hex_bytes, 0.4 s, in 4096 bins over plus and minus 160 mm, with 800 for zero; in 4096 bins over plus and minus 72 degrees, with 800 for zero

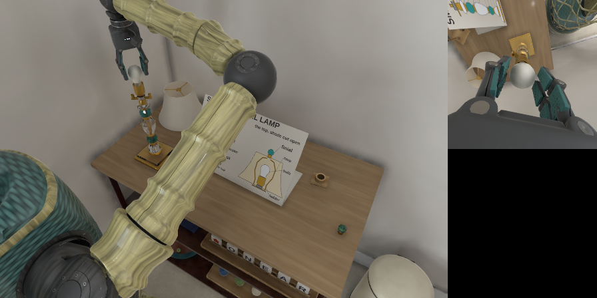R -308 535 906, 0 100 0, -91 0 -42, 53. Base. Camera 943, -2 71 70, 100 3 0

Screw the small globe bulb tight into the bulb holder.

8047FE7FA7FF7FD7BCA80800800800
